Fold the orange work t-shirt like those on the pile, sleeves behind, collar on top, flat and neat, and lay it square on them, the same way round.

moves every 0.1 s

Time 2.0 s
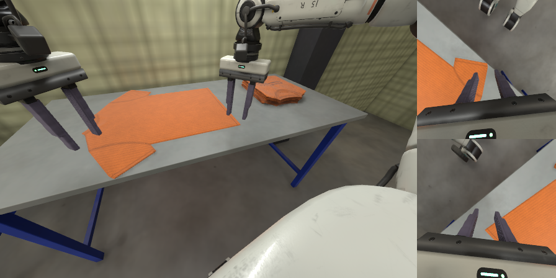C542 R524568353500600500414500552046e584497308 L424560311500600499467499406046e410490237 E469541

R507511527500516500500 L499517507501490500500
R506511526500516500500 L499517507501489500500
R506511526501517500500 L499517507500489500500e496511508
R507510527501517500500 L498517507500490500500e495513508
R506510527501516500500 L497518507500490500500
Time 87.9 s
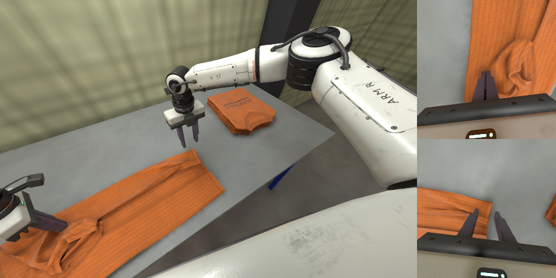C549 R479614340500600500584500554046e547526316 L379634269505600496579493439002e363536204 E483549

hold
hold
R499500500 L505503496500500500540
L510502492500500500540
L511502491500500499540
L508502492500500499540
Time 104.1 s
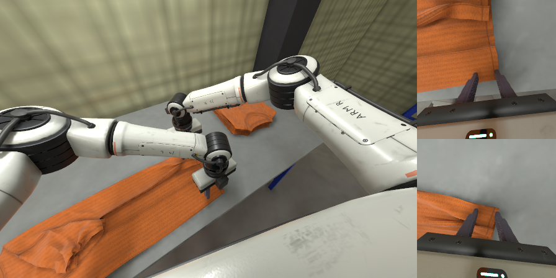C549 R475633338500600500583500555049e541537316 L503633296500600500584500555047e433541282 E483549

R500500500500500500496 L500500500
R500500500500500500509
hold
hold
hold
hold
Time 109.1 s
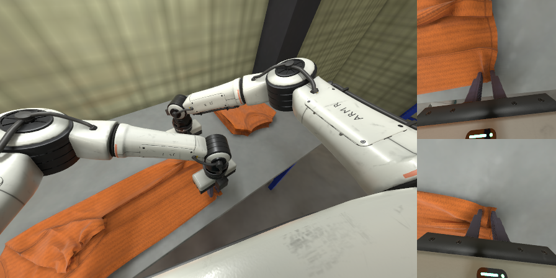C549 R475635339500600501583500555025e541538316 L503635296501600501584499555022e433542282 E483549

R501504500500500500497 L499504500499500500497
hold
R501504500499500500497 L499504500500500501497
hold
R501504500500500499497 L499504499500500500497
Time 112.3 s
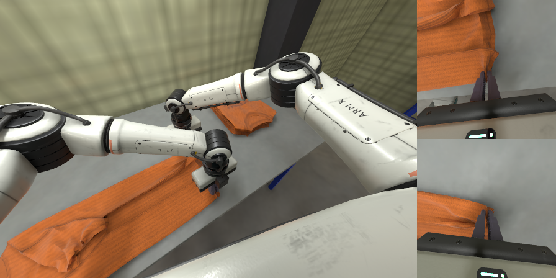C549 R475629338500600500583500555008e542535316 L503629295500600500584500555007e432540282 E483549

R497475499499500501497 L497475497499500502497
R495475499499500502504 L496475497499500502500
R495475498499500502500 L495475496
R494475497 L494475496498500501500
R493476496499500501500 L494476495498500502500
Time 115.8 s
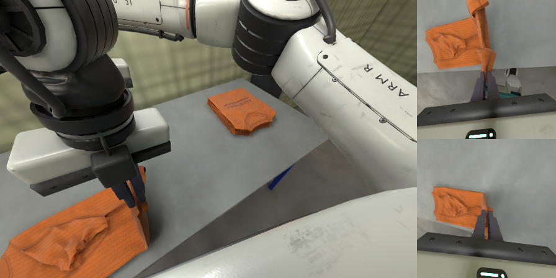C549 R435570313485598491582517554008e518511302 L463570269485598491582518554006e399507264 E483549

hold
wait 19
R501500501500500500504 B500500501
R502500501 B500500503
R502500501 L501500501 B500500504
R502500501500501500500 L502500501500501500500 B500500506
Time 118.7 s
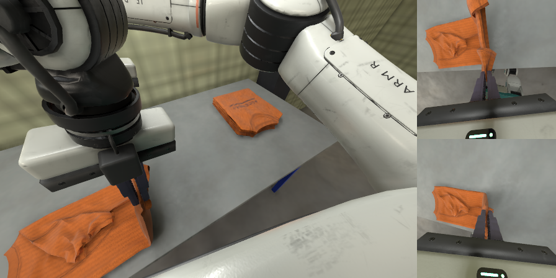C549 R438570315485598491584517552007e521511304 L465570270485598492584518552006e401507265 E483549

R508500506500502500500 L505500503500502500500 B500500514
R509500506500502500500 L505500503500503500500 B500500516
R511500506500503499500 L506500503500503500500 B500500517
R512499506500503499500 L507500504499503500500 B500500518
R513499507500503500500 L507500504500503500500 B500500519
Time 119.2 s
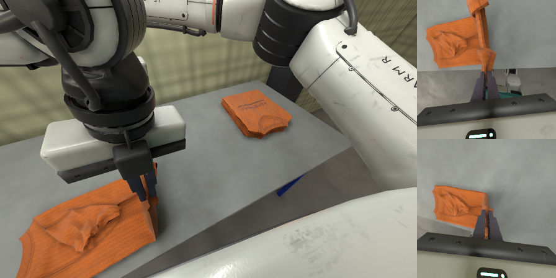C549 R443570318485599492586517548007e526510306 L468570272484598492586518548006e404507266 E483549

R513500508500504500500e515494503 L507500504500503500500 B500500520
R514500508500504500500e515494503 L508500504500504500500 B500500521
R515500507500504500500e516498505 L509500504500504500500 B500500521
R516500507500504500500e517499505 L510500505500504500500 B500500522
R517500508500504500500 L510500505500504500500 B500500523
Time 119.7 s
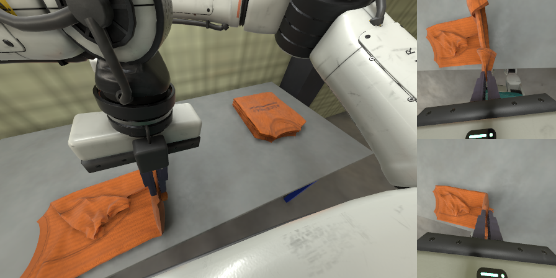C549 R451570322484598494589517541007e535508309 L473570275484598493590518541006e410507270 E483549

R517500508500504499500 L509500504500504500500 B500500523
R518500507500505499500 L510499504500504500500 B500500524
R519500507500505500500 L511500504500505500500 B500500524
R519499507500505500500 L511500504500505500500 B500500524
R519500507500505500500 L511500504500505500500 B500500524
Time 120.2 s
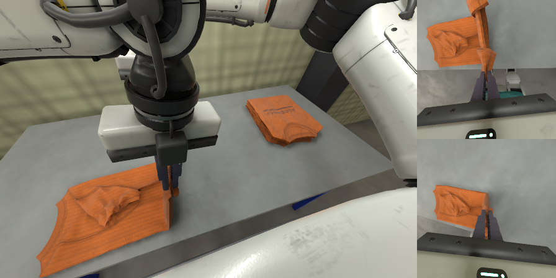C549 R462570326484599495593517533007e545507311 L479570277483598494593518533006e416507272 E483549

R519500507500504500500 L511500504500505500500 B500500524
R520500507500504500500 L511500504500504500500 B500500524
R520500506499505499500 L511500503500504500500 B500500524
R520500505499505499500 L511500503500505499500 B500500523
R520500505500505500500 L511500503500505499500 B500500523
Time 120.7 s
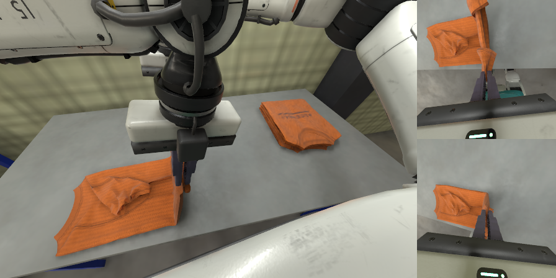C549 R473570330483599496595517524007e556507311 L485570279483598496596518524006e422507274 E483549

R520500505500505500500 L511500503500504500500 B500500522
R519500504500504500500 L511500502501505500500 B500500522
R518500504500504499500 L511500502501505500500 B500500521
R518499503500504499500 L511500502500504500500 B500500520
R518500503500505500500 L510500502500504500500 B500500519
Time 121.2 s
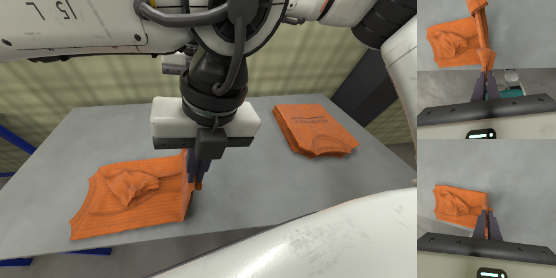C549 R483570332483599498597517516007e566506311 L491570280483598498597517515006e428507276 E483549

R517500502500504500500 L510500501500504500500 B500500518
R516500502500504500500 L509500501500504500500 B500500517
R516500502500504500500 L509500501500503500500 B500500516
R515500502500503500500 L509500501500503500500 B500500515
R514500502500503499500e512497496 L508500501500503500500 B500500514
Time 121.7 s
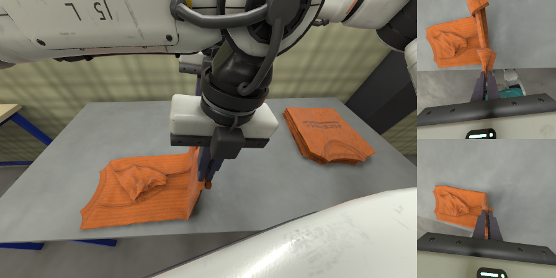C549 R492570333483598499598517509007e575507309 L496570281482598499598518508006e433507277 E483549

R513500501500503499500e511497496 L507500501500503500500 B500500512
R511499501500503500500e511499496 L506500501500503500500 B500500511
R511500501500503500500 L506500500500503500500 B500500509
R510500500 L506499500500502500500 B500500508
R508500500500502500500 L505499500500502500500 B500500506
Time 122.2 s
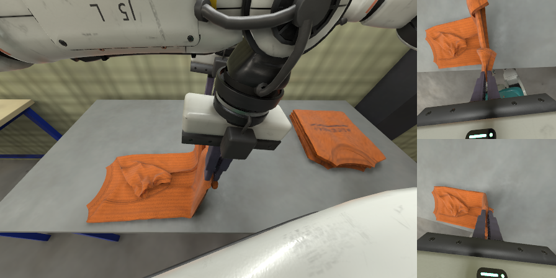C549 R498570333483599500598517504007e580506307 L500570281482598500598518503006e436507277 E483549

R506500500 L504500500 B500500505
R506500500500501500500 L503500500500501500500 B500500503
R505500500500501500500 L502500500
R503500500 L502500500500501500500
R502500500500501500500
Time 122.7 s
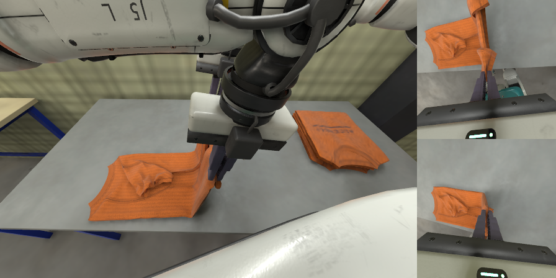C549 R501570333483598501598517502007e583507306 L501570281483598500598517501006e438507277 E483549

L501500500
hold
hold
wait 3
R495498500 L495497500
R489495500500500499500 L489495499500500499500e486491495
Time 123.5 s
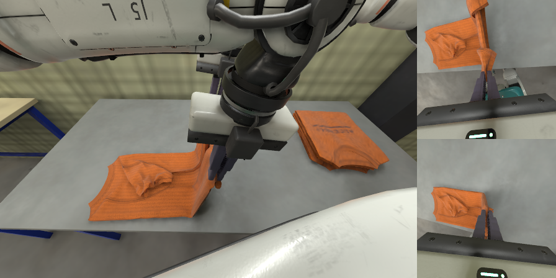C549 R501570333483598501598517501007e583507306 L501570281483598500598517501006e437507277 E483549

R481492499500500498500 L481493499500500498500e477485491
R476490499500500497500 L476491499500500498500e472489491
R475491500500500497500 L475491499500500497500
R475492500500500498500 L475492499
R475494500500500498500 L475493499499500498500
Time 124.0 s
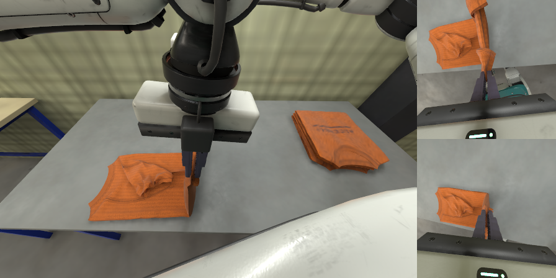C549 R489565333487599500599513501007e568503309 L489565281488599501599512501006e423503272 E483549

R475495500501501498500 L476494498499499498500
R475497499501501498500 L475497499500499498500
R475498499500500498500 L475498499500500498500
R475500500500500498500 L475499499500500498500
R475501500500500498500 L475501499500500498500
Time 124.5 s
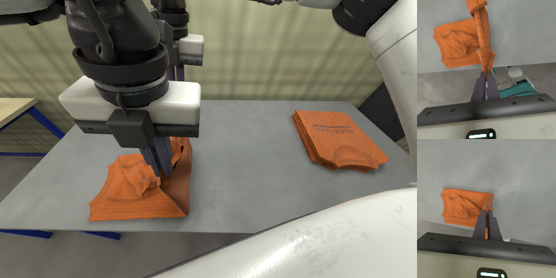C549 R474564333492600500600508501007e551502309 L475563280492600501600508501006e406506267 E483549

R475501500500500497500 L475502499500500498500
R475502499 L475502499500500498500
R475504499501500498500 L474503499499500498500
R475504500501500497500 L474504499499500498500
R474505501 L474506500500500498500
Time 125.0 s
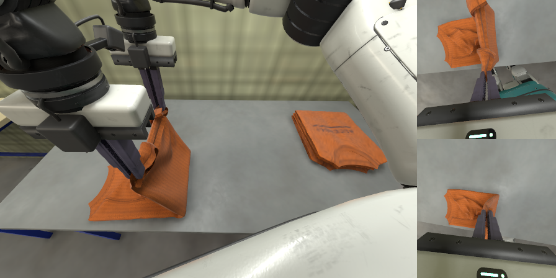C549 R461565333497600500600503501007e533504306 L461565280497600500600503501006e392511259 E483549

R475507500500500498500 L475507500500500498500
R480507500500500498500 L480506500
R486505500 L486504499500500499500
R493502500501500500500 L493502499
hold
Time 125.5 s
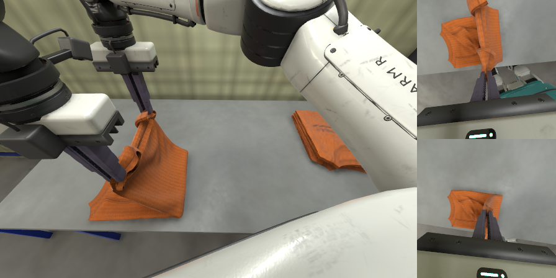C549 R451568333500600500600500501007e520508302 L451568280500600500600500501006e383516252 E483549

hold
hold
hold
hold
hold
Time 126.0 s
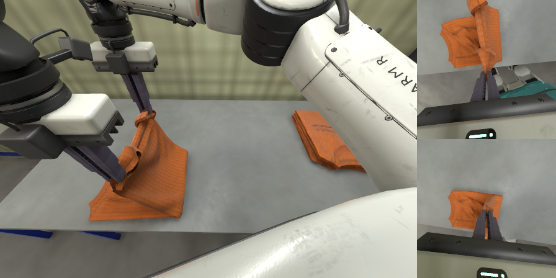C549 R451568333499600500600501501007e520508302 L451568280500600500600500501006e383516252 E483549

hold
L501500501
R501500501 B500500502
R502500501 B500500504
R502500501500501499500 L501500500500501499500 B500500505
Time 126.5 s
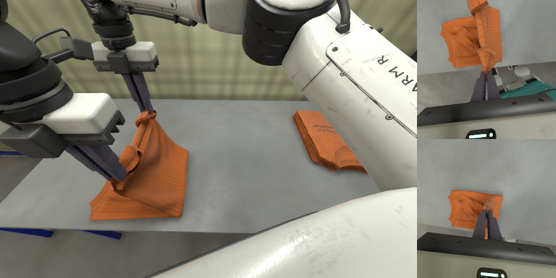C549 R452568333500600500600500501007e520508302 L451568280500600500600500501006e383516253 E483549

R502500501 L502500501 B500500506
R504500501500501500500 L502500502500501500500 B500500507
R506500502500501500500 L503500502 B500500508
R506500503500501500500 L504500502500501500500 B500500510
R507500503500502500500 L504500503500502500500 B500500511
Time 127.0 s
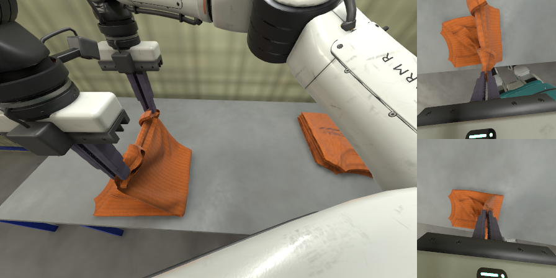C549 R454568334500600500600500499007e523508303 L453568281500600500600500498006e385516254 E483549

R508500503500502500500 L504500503 B500500512
R509500503500502500500 L505500504500502500500 B500500513
R511500504499503500500 L506500504500503500500 B500500514
R511500504499503500500 L506500504500503500500 B500500515
R512500504500503500500 L507500505500502500500 B500500517
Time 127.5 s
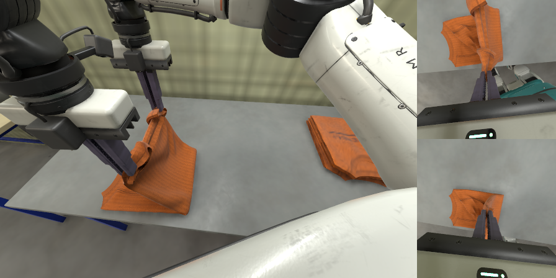C549 R460568336500600500600500494007e528507305 L456568283500600500600500494006e387516258 E483549

R513500504 L508500505500502499500 B500500518
R514499505500503499500 L508500504500503499500 B500500518
R515499505500504499500 L509499505500504500500 B500500519
R517500505500504500500 L510499506500504500500 B500500520
R518500505500504500500 L510500505500504500500 B500500520
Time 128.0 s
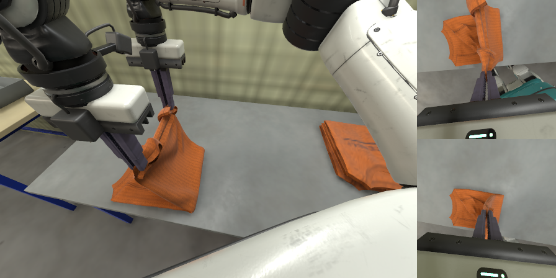C549 R468568339500600500599500487007e537505307 L461568286500600500599500487006e392515262 E483549

R518500505500504500500 L510500505500504500500 B500500521
R518500505500504500500 L511500506500504500500 B500500522
R518500504500504500500e517494501 L511500506500504500500 B500500523
R519500504500504500500 L512500506500504500500 B500500523
R520499504500504500500 L512500505500504499500 B500500523
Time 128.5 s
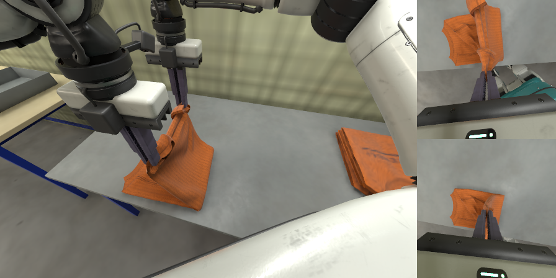C549 R479568341500600500598500479007e547503309 L467568289500600500598500479006e398515266 E483549

R521500504499505500500 L512500505500504499500 B500500523
R521500503499505499500 L513500505501505500500 B500500524
R522500503500504499500 L513500505501505500500 B500500524
R522500503500504500500 L513500505500504500500 B500500524
R522500502500505500500 L514500505500504500500 B500500525
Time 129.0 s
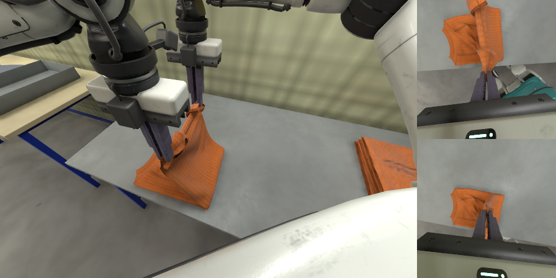C549 R490568343500600500596500471007e558502309 L475568292500600500596500471006e404515270 E483549

R522500502500505500500 L514500505500505500500 B500500525
R522500501500505500500 L513500505500505500500 B500500524
R523500501500505500500 L514500504500505500500 B500500524
R523499501500505499500 L514500503500505499500 B500500524
R522499500500505499500 L514500503500505499500 B500500524
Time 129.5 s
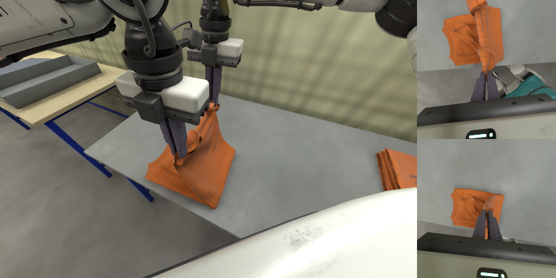C549 R503568343500600500592500462007e569502308 L482568294500600500592500462006e411515274 E483549

R521500500500505500500 L514500503500504500500 B500500523
R522501500499504500500 L514500503500504500500 B500500523
R522500499499504500500 L514500503500505500500 B500500522
R521499498500505500500 L513500503500505500500 B500500522
R521499498500505499500 L513499502500504500500 B500500521
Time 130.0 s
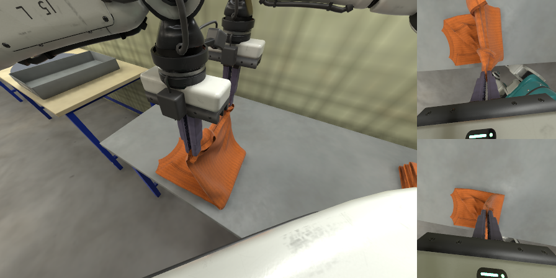C549 R515568343499600500589501453007e581503305 L490568296500600500589500454006e419514277 E483549

R520500498500504499500 L513499502500504500500 B500500520
R519501498500504500500 L513500502500504499500 B500500520
R519500498500504500500 L512500501500504499500 B500500519
R518500498500504500500e514499493 L511500500501504500500 B500500518
R517500497500504500500 L511500501501504500500 B500500517
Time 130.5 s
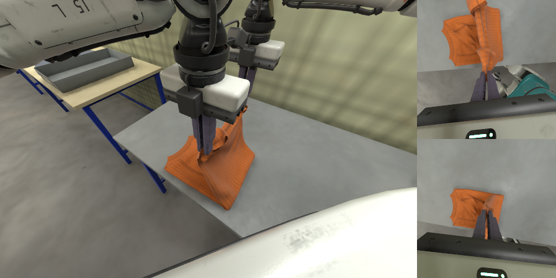C549 R525568341500600500585500447007e589503301 L497568296500600501585500447006e425514278 E483549

R516500497500503500500 L511500501500504500500 B500500516
R516500497499503499500 L510500500499503500500 B500500515
R515500497499504499500 L510500500500503500500 B500500514
R513499497500503500500 L509500500500503500500 B500500513
R513499497500503500500 L508500500500503500500 B500500512
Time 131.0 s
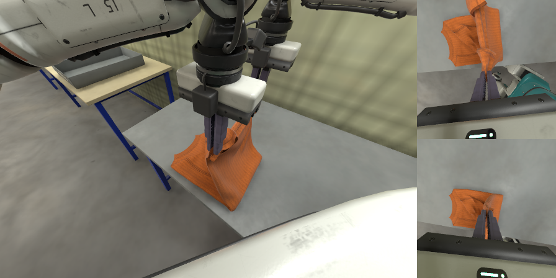C549 R533568340500600500581500442007e596504298 L502568297500600500581500442006e430514279 E483549

R512500497500503500500 L508500500 B500500511
R511501498500502500500 L507500500500502500500 B500500510
R510500498500502500500 L506500500500503500500 B500500508
R509500498500502500500 L506500500 B500500507
R508500498500502499500 L506500500500501500500 B500500506
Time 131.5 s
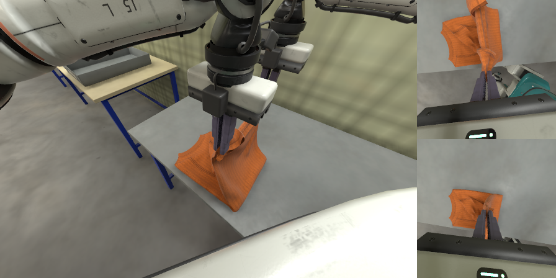C549 R539568338500600500579500438007e601506296 L506568297500600500579500439006e434514279 E483549

R506500498 L505500500500502500500 B500500504
R505500498500501500500 L503500500 B500500503
R504500498 L502500500
R504500498500501500500 L502500499
R504500497 L503500497500501500500 B502500500
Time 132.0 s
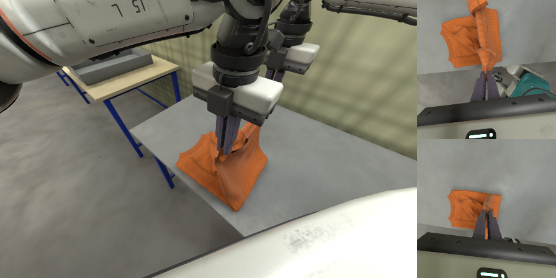C549 R541568337500600500578500437007e603507294 L507568297500600500578500437006e436514279 E483549

R503500495 L503500495 B505500500
R503500493 L503500493 B507500500
R503500493 L502500493 B508500500
R502499494 L502499493 B508500500
R501499496 L502499495 B506500500
